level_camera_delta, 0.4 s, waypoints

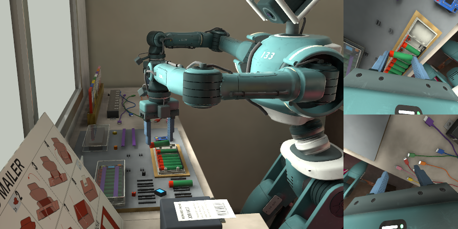R -58 353 1575, 0 100 0, -75 1 66, 70. L -39 408 1167, -1 100 0, 90 1 43, 62. Base. Camera 485, 0 27 96, 100 0 0

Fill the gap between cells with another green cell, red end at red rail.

R500499500 L524512504500538499490 B500500500
